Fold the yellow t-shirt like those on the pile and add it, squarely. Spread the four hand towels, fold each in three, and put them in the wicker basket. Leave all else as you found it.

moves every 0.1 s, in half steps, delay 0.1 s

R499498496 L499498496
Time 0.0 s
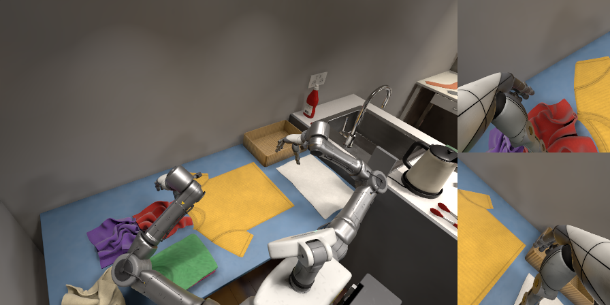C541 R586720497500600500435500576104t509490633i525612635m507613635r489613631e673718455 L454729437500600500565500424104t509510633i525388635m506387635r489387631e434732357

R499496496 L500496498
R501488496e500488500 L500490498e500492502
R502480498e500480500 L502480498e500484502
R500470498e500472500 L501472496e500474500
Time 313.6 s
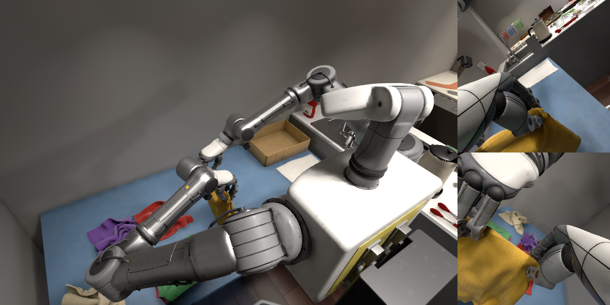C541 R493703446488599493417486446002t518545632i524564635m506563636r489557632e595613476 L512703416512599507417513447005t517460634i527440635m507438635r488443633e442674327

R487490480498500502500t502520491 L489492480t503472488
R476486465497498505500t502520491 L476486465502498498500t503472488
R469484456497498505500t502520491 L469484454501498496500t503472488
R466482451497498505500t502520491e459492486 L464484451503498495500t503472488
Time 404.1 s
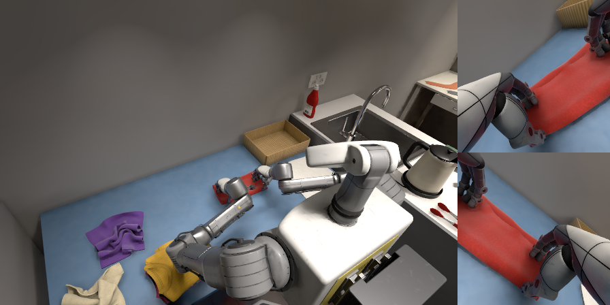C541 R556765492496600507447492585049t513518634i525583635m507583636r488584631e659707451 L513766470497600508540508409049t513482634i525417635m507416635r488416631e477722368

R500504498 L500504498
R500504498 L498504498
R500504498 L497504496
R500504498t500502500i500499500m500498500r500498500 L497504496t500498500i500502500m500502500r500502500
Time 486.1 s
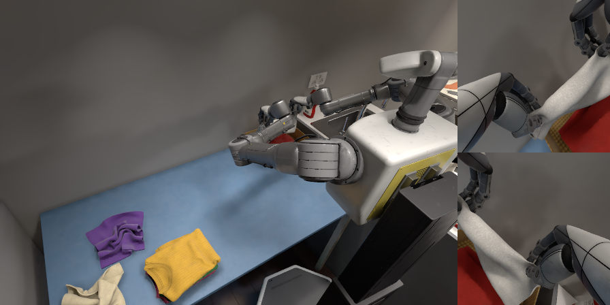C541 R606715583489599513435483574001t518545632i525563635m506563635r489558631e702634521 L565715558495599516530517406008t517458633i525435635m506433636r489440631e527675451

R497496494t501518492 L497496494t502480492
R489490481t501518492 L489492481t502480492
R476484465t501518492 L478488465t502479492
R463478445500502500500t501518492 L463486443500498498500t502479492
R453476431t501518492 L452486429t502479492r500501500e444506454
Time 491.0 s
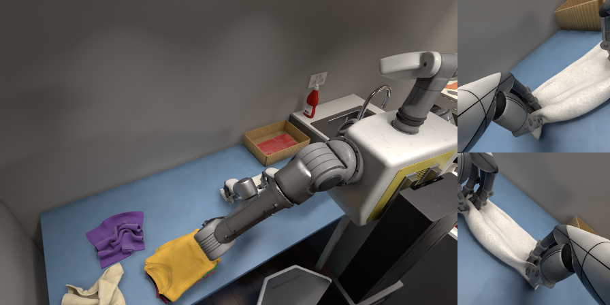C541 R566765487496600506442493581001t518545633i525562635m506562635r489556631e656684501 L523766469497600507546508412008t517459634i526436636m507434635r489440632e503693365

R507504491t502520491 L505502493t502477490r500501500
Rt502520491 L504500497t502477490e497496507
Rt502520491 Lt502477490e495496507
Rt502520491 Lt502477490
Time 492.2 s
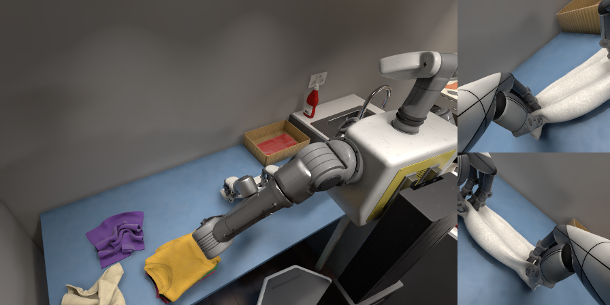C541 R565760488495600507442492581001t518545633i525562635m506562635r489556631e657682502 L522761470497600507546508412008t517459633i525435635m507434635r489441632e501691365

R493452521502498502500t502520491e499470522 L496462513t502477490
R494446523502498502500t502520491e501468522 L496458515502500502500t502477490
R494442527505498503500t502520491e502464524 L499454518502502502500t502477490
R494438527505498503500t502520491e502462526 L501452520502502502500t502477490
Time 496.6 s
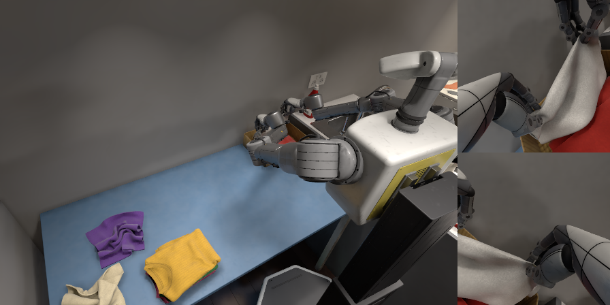C541 R600727603480595523437470571000t518546632i525562635m506562635r489556631e688653519 L564738573494598519530520407007t517458633i524435636m507435635r489441632e545679456

Rt502520491 Lt502478491
R499496496t502520491 L497498496t502478491
R499494496t502520491 L497498494t502478491
Rt502520491 Lt502478491
Rt502520491 Lt502478491
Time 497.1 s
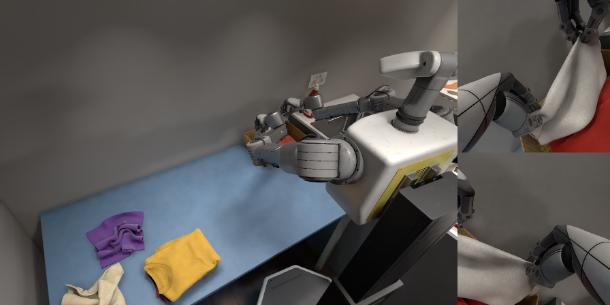C541 R600727603480595523437470571000t518546632i525562635m506562635r489556631e688653519 L564738573494598519530520407007t517458633i524435636m507435635r489441632e545679456

Rt502520491 Lt502478491
Rt502520491 Lt502478491
R501488496t502520491 L499490494t502478491
R503472491t502520491 L499476492t502478491e488488504
R504454485t502520491 L500458488502502500500t502478491
R504440477498500498500t502520491 L501442482t502478491
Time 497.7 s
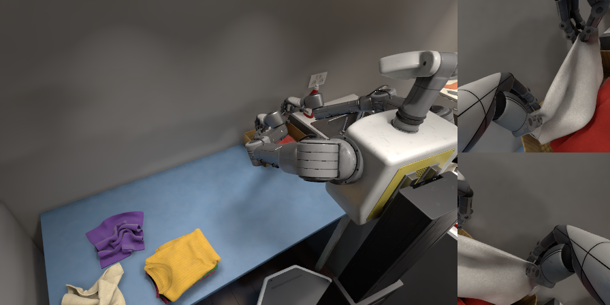C541 R600725602480595523437469571000t518546632i525562635m506562635r489556631e690651520 L564736573494598520530521407007t517458633i525435636m507435635r489441632e544679456

R504434471t502520491 L502438475t502478491
R501438467497500496500t502520491 L502444473t502478491
R500452464t502520491 L499456470t502478491
R496464460495500497500t502520491 L494468464t502478491
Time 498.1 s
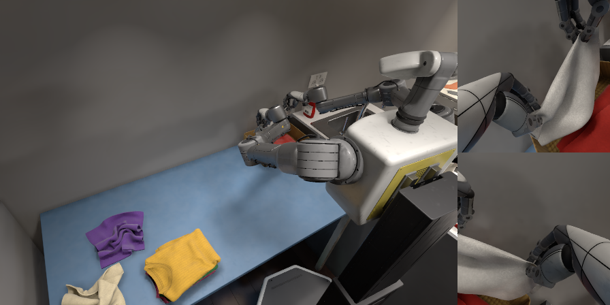C541 R601712597481596522437471572000t518546632i525562635m506562635r489556631e695639522 L564724569494598521530522407007t517458633i525435636m507435635r489441632e536678454

R486474450t502520491e501462506 L487476454498500500500t502478491e463500482
R476478437t502520491 L475478441498498500500t502478491
R464478425498500498500t502520491 L462482427498498500500t502478491
R452480416495502497500t502520491 L453484418496498499500t502478491
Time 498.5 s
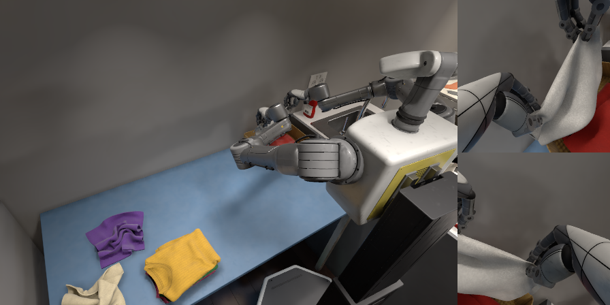C541 R598706586482596521437473572000t518546632i525562635m506562635r489556631e698631523 L561718558494598520530521407007t517458633i525435636m507435635r489441632e524680445

R446484411t502520491 L446486413496496499500t502478491
R441488410497502496500t502520491e461492508 L439488410t502478491e435504435
R442490412497502496500t502520491e453494509 L439492410496496499500t502478491e435500433
R442492416497502496500t502520491e449498508 L438494415496496499500t502478491e441498434
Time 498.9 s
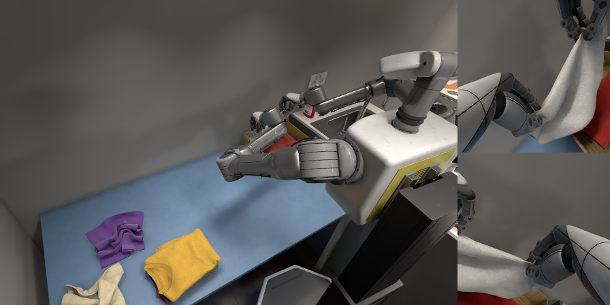C541 R588704570484597519437475574000t518545632i525562635m506562635r489556631e694630524 L551716542494598519532520407007t517458633i525435636m507435635r489441632e514682434

R443498420496502499500t502520491e448508506 L439498423496496499500t502478491
R441498424496502499500t502520491e438512506 L440502426496496501500t502478491
R440504424498502498500t502520491e434512504 L438510427496496501500t502478491
R435510423498502498500t502520491 L434516425496496499500t502478491
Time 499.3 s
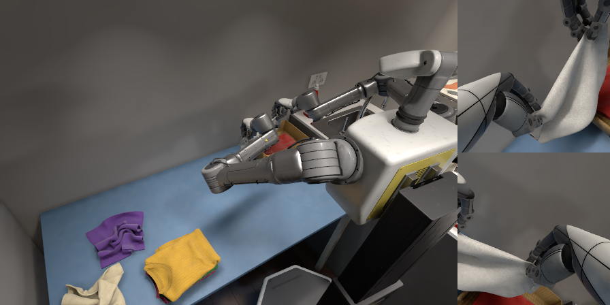C541 R576703553486597517438478575000t518545632i525562635m506562635r489556631e684631525 L539715526494598517535518408007t517458633i525435636m507435635r489441632e502681419

R431514424497504496500t502520491 L432520426498496498500t502478491
R432518426t502520491e416526493 L430524426498496500500t502478491
R436520429500504498500t502520491e417526489 L435528431496496501500t502478491
R443524434498504498500t502520491e425528486 L441532436496496501500t502478491
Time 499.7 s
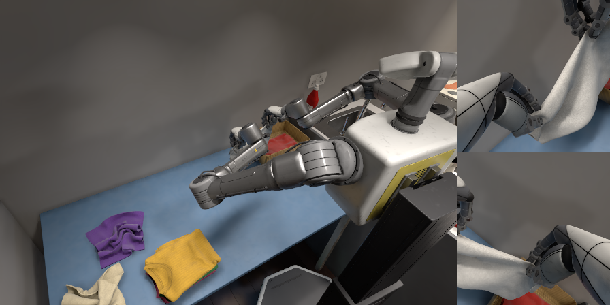C541 R560707536488598516440480577001t518545632i525562635m506562635r489556631e664636524 L523720508494599515538516409007t517458633i525435636m507435635r489441632e492680397

R453528443t502520491e437530484 L451534445498496500500t502478491
R462530451498502498500t502520491 L462536451498496500500t502478491
R471532460t502520491 L471542460498494500500t502478491
R481540469498502500500t502520491 L481550469500494500500t502478491
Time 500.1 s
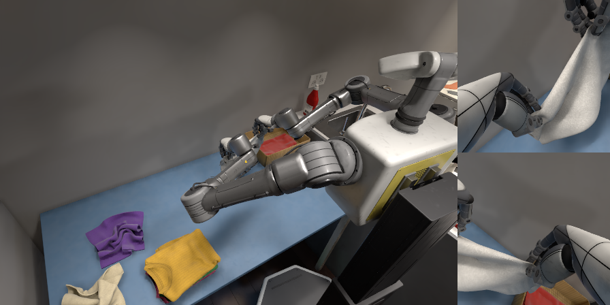C541 R550712525489598514441482579001t518545632i525562635m506562635r489556631e654641521 L513727498494599513540514409007t517458633i525435635m507435635r489441632e490679387

R488550476498502500500t502520491 L488558476t502478491e512518476
R491558479t502520491e475540480 L491566479500496500500t502478491e515522481
R495560481500502500500t502520491e479538481 L493566481t502478491
R499556484t502520491 L499558482500496500500t502478491
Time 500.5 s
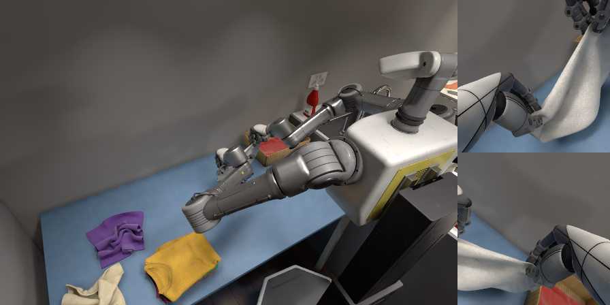C541 R546723519490599513442484580000t518545632i525562635m506562635r489556631e648649517 L509739493494599513543514411007t517458633i525435635m507435635r489441632e492683380

R508548485500500498500t502520491 L505544481t502478491
R514540484498500498500t502520491 L510532484t502478491
R517534481t502520491 L514524484500498502500t502478491
R519530479t502520491 L513520482t502478491
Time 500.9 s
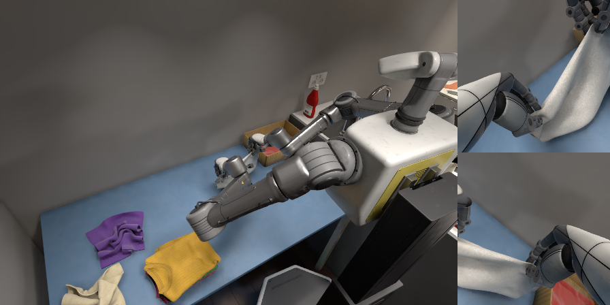C541 R546734515492599513442485580001t518545632i525562635m506562635r489556631e646657514 L510749489494599513544514411007t517459633i525435635m507435635r489441632e496687377

R521528477498500500500t502520491e505518493 L515516479498498500500t502478491
R520526473498500498500t502520491 L515514479t502478491
R522524472t502520491 L515512479t502477491
R522526472498500498500t502520491 L515512477t502477491
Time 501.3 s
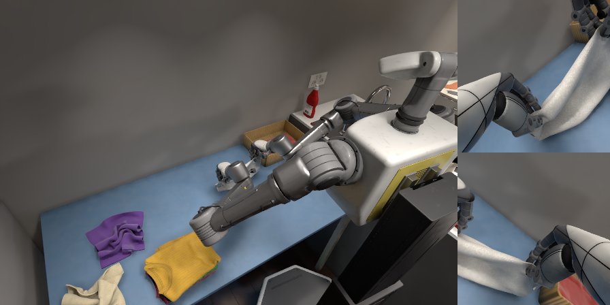C541 R550740511492599511442486580001t518545632i525562635m506562635r489556631e647661512 L512753485494599512545513412007t517459633i525435635m507435635r489441632e499690374

R522524472t502520491 L515512479500498498500t502477491
R520526473t502520491 L513512482t502477490
R520526473498500498500t502520491e503516491 L513512482498500498500t502477490r500501500
R520526473t502520491e501514492 L513512482t502477490
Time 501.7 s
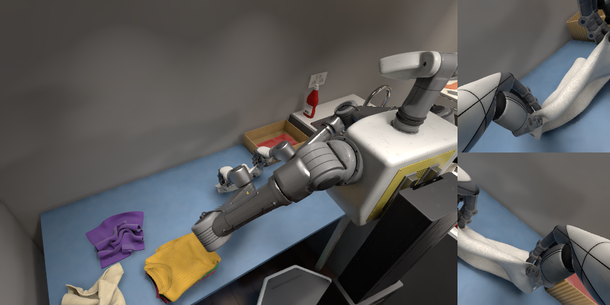C541 R554747504493599510442487581000t518545633i525562635m506562635r489556631e649667510 L515757480495599512546513412007t517459634i525435635m507435635r489441632e501692370

R520528473498500498500t502520491 L511512482498500500500t502477490
R520530473t502520491 L511514482t502477490e501502496
R518526473498500500500t502520491 L512512484498500500500t502477490e500502498
R520526473t502520491 L512512484498500498500t502477490
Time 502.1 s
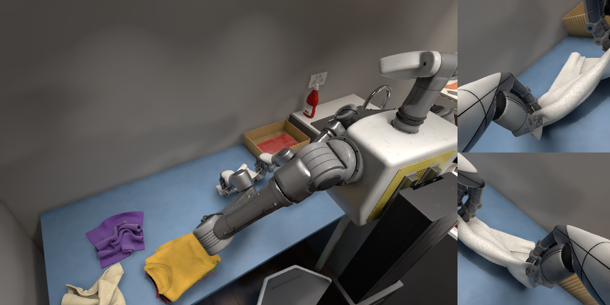C541 R558752499494599509442489581001t518545633i525562635m506562635r489556631e650670508 L517759477495599510546512412007t517458634i525435635m507435635r489441632e501692368

R520526473498500498500t502520491 L513510482t502477490
R520526473t502520491 L514508484498498498500t502477490
R518524473t502520491e502514489 L512508484t502477490
R518520475498500498500t502520491 L511510482498500500500t502477490
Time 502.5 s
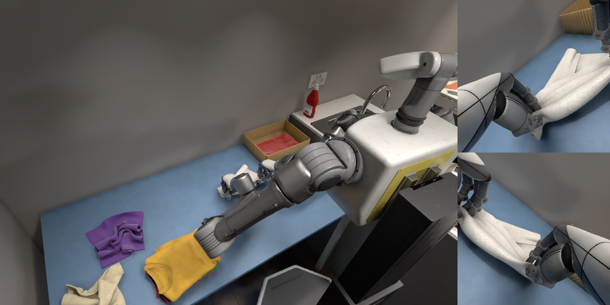C541 R561758494494600508442490581001t518545633i525562635m506562635r489556631e652675506 L519762474496600509546510412007t517458634i525435635m507435635r489441632e503693366

R518518475t502520491 L511508482498500500500t502477490
R518516473t502520491 L513506482498500498500t502477490
R518514475t502520491 L513506482t502477490
R518514475498500498500t502520491 L513506482498500500500t502477490
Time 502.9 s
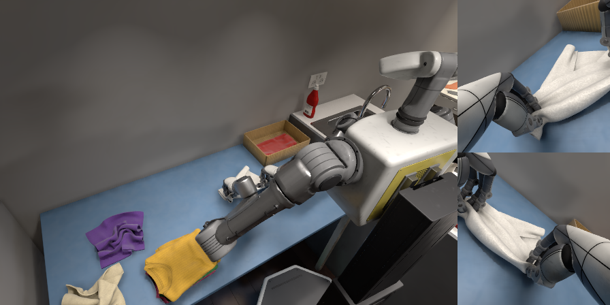C541 R565763488495600507442492581001t518545633i525562635m506562635r489556631e653679503 L521764470497600507546508412007t517459634i525435635m507435635r489441632e504694363

R515512477t502520491 L512504484498500500500t502477490
R512508484t502520491e499504496 L508502489t502477490
R509504491t502520491e498500500 L505502491t502477490
R505500495t502520491 L503500495t502477490
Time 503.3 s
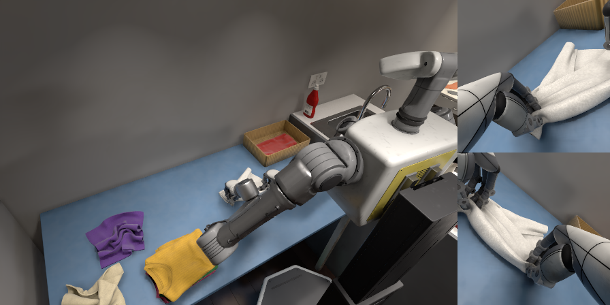C541 R567765484496600506442493581001t518545633i525562635m506562635r489556631e654681502 L523765467497600507546507411007t517459634i525435635m507435635r489441632e505694362

Rt502520491 Lt502477490
Rt502520491 Lt502477490
Rt502520491 Lt502477490
Rt502520491 Lt502477490
Rt502520491 Lt502477490
R506500501t502520491 Lt502477490
Rt502520491 Lt502477490
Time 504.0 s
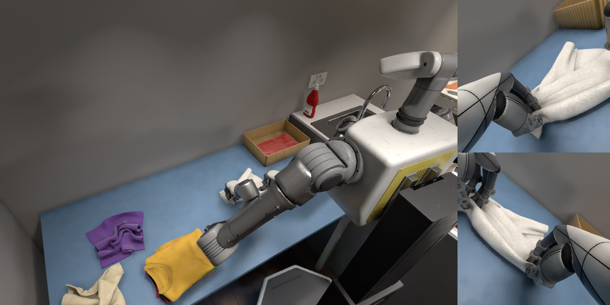C541 R568765483496600506442493581001t518545633i525562635m506562635r489556631e654681502 L523766467497600506546507411007t517459634i525435635m507435635r489441632e505694362

Rt502520491 Lt502477490
Rt502520491 Lt502477490
Rt502520491 Lt502477490
Rt502520492 Lt502479491i498514495m499509497
Rt501514495i498488496m500494498r500502500 L504498497t502481493i498513496m499508498
Rt500502499i499496498m500498499r500505500 L503498495t502483493i498512496
Rt498490502i500503500m500504500r500509500 L503498493t501488496i499509497m500505498r500498500
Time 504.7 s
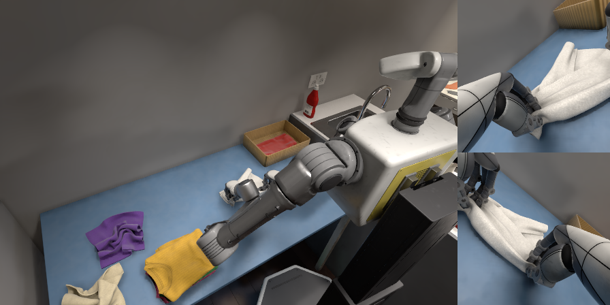C541 R568766484496600506442493581001t518545633i525562636m506562636r489556631e654681502 L523766467497600506546507411007t517459634i525435636m507435636r489441632e505694361

Rt499493502i500499500m500500499r500505500 L503498493t500497499i500504499m500503499r500496500
Rt498490501i500503500m500504499r500506500 L505498493t499506500i500497499m500497499r500491500
Rt499496500i500501500m500501500r500502500 L505498495498500498500t499503500i500501500m500500499r500495500
R502498500498500500500t499495500i500505500m500505501r500505500 Lt499505500i500497500m500497499r500494500
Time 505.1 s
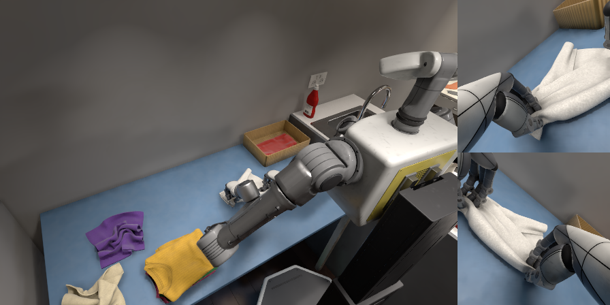C541 R568766484496600506442493581010t516537635i525563636m507564635r489564631e654681502 L524765466497600506546507412011t516462634i525435636m507435636r489437632e505694360

R502498500498500498500t500500499i500501500m500501501r500502500 L504498497r500498500
Rt500497500i500504500m500504500r500505500 L504498497498500500500t499506500i500494500m500495500r500495500
R502496498t500499500i500501500m500501500r500501500 L504496497t500502500i500498500m500499500r500499500
R502496498498500498500t499496500i500505500m500504500r500504500 L502496500498500498500t500503500i500497500m500497500r500496500
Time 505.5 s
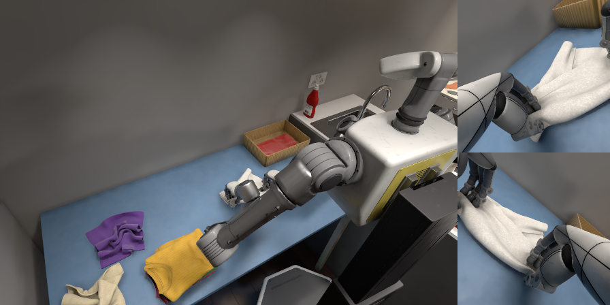C541 R568766484497600505442494581019t516533634i525568635m507568635r489569631e654680502 L524766465497600505546505411022t515469634i525430636m507430635r489431632e505694361

R502494500t499494500i500507500m500506500r500506500 L502496500t499504500i500495500m500495500r500494500
R500492502498500498500t499491500i500510500m500510500r500510500 L502490500498500498500t499508500i500491500m500491500r500490500
R500484502498500498500t499492500i500508500r500508500 L502482500496500499500t499508500i500492500m500492500e484488513
R497464505495500497500m500505500r500505500 L499466504494500499500e475480518
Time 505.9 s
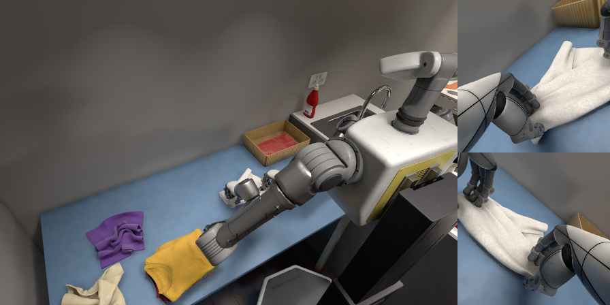C541 R568765484498600503442496581031t515527634i525575635m507574636r489575631e654680503 L524765465499600503546504411031t515473634i525425636m507426635r489425632e504693361

R496448513493500495500t500501500i500499500m500499500r500499500 L496448511493500497500t500499500i500501500m500501500r500501500e469472523
R494444525491500493500t500499500i500501500m500501500r500501500 L488442516489504496500t500501500i499500500m500499500r500499500
R493446535489500492500i500499500m500500499r499500500e497446533 L479446523487508494500t500499500i500501500m500500501r500500499
R496456537489500492500t500499500i500501500m500501500r500501500e499448531 L478456526487510494500t500501500i500499500m500499500r500499500
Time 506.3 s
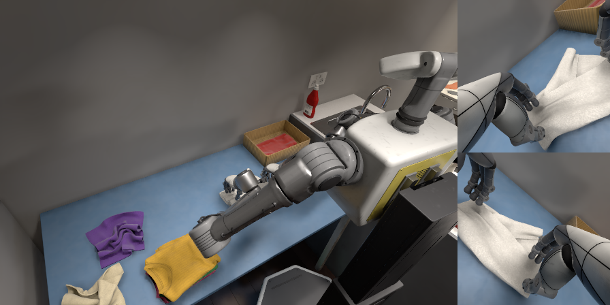C541 R567756486501600499442502581038t514524634i525578635m507578636r489578631e654673507 L523756467501600498545498411038t514477634i525422636m507422635r489422632e498688366

R497468533489500494500e500458524 L481466521489508494500
R501482518 L488480512493504497500
hold
R504496497
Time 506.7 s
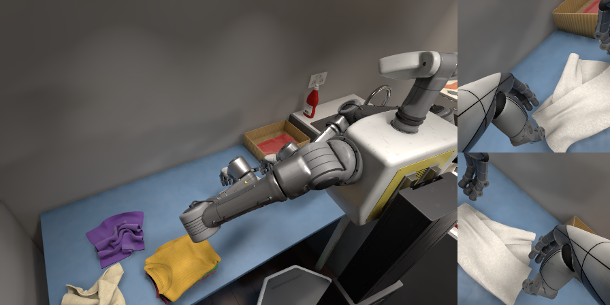C541 R566749493506599491442511581040t514523634i525579635m507579636r489579631e654665513 L519749471505599490540489409040t514477634i525421636m507421635r489420632e491681372

hold
hold
hold
R502500500 L504498501
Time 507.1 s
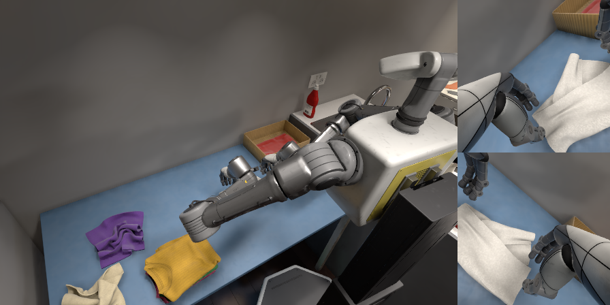C541 R566749493506599492442510581040t514523634i525579635m507579636r489579631e654664513 L519749471505599490540489409040t514477634i525421636m507421635r489420632e491680372

R502500500 L507498503
hold
hold
R502500500 L502500498
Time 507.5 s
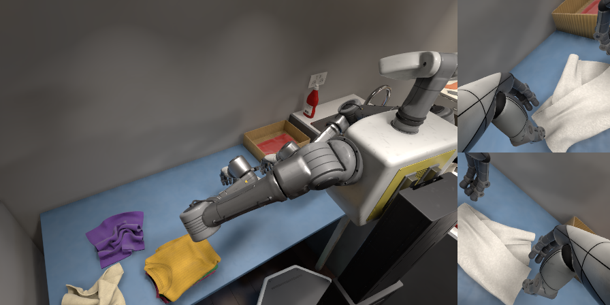C541 R566749493506599492442510581040t514523634i525579635m507579636r489579631e654665512 L519749471505599490540489409040t514477634i525421636m507421635r489420632e491681373

R504506499504504501500t500499500m500501500r500501500 L496512499507502503500
R508514501507506505500i500501500 L492526501515504508500
R512524502509508507500t500498500i500502500m500502500r500502500 L488538500522504509500
R513530506511510508500r500501500 L488546500524506510500
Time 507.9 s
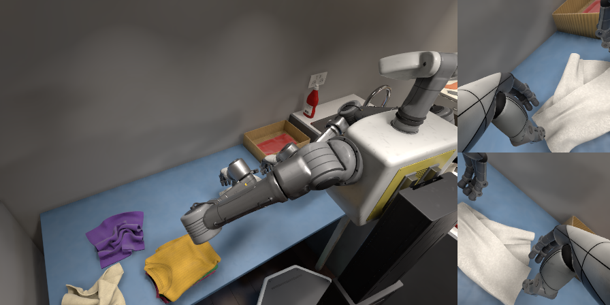C541 R567752493504600494444507583041t514522634i525579635m507580636r489580631e655668511 L517753472501600497539497408040t514477634i525421636m507421635r489421632e494684368

R511536506511508506500 L491550497520504509500
R509536505509504505500e501526484 L496546499513502504500
R507536503507500505500e500520486 L498536500
R503532504 L500528500504500501500t500499500i500501500m500501500r500501500
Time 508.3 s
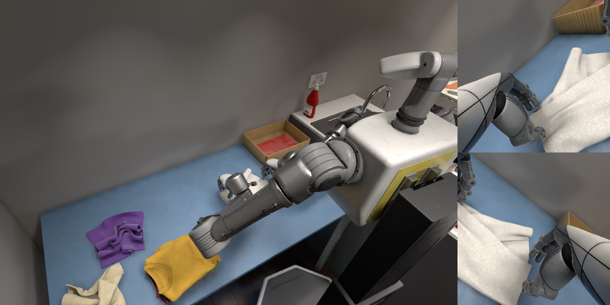C541 R568758495500600501448499585044t514521634i525581636m507581636r489581631e656673508 L515762472497600508536509407040t514477634i525421636m507421635r489421632e499689364

R504524501502500502500 L500516498
R504512499 Lt500497500i500503500r500502500
R502508500 Lt500495499r500504500
R502508500 L503498495498500500500t501487497i499507498m500503499r500506500
